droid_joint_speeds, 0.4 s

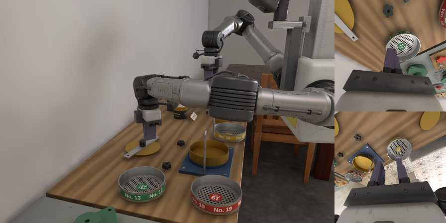R joints 143 40 -123 123 -54 76 -81, 388 -172 277, 0 0 -100, -54 -84 0, 30. L joints 106 37 -107 86 103 -84 -102, 593 219 157, 0 0 -100, -52 85 0, 0. Torso joints 222. Base. Camera 408 1016 524, 14 -93 -33, -99 -15 -2

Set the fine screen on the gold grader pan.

[0.00, 0.00, 0.00, 0.00, 0.00, 0.00, 0.00, 0.68, -0.05, 0.00, 0.00, -0.03, -0.03, 0.02, -0.13, 0.68, 0.000, 0.000, 0.000, 0.000]
